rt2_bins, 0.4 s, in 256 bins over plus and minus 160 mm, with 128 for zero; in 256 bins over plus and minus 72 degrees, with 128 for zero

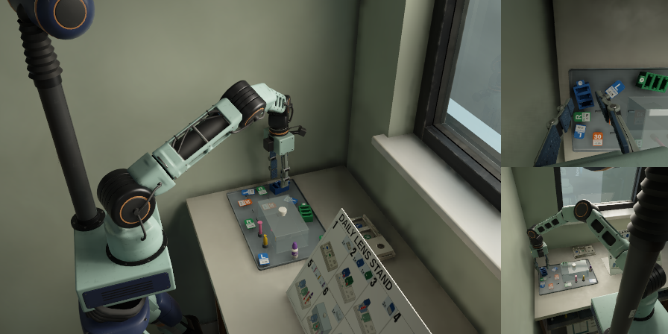R 530 368 60, -1 0 -100, 25 -97 0, 52. Base. Camera 63 -978 1110, 22 79 -58, 96 -29 -4

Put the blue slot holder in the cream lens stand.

0 129 129 122 128 128 127 158 128 128 128
